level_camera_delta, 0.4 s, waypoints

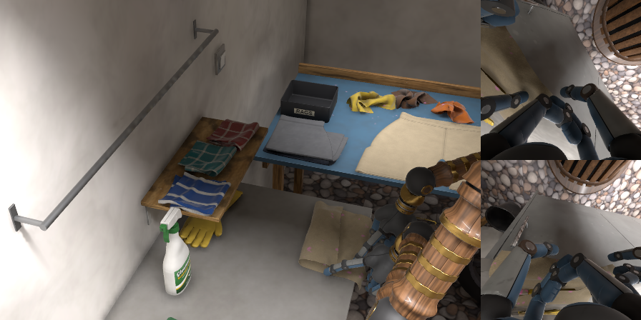R 405 1310 1308, -31 95 -3, -73 -26 -63, 114, tips 0 -20 177, -25 0 112, 0 114 177, 17 0 145. L 347 1319 1179, -34 91 23, 92 37 -10, 114, tips 0 12 177, -26 0 110, 0 -122 173, 17 0 141. Base. Camera 2206, -1 59 81, 100 1 0

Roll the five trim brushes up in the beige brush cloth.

R492500502501501500499t500500500i499500502m500500500r508500490 L500500500500501500501t500500500i500500503m500500500r507500489 B500500500
